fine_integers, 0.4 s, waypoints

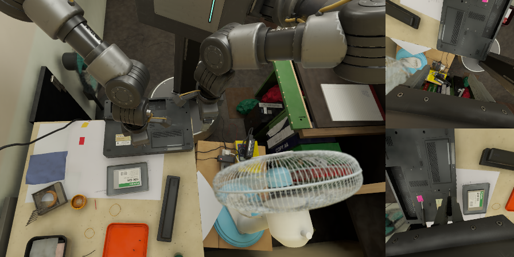R 497 -15 859, 1 -1 -100, 83 56 0, 10. L 373 149 928, 0 0 -100, -91 -42 0, 92. Base. Camera 681 157 1529, -38 -3 -92, -32 94 10
49662,-1541,85935,14696,27687,-33,1002,37301,14928,92764,26501,-16868,-25,9194,0,0,0

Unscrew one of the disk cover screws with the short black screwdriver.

49814,-1597,85701,12508,28794,-67,0,37319,14910,92770,26412,-16849,-4,9194,-46,0,2
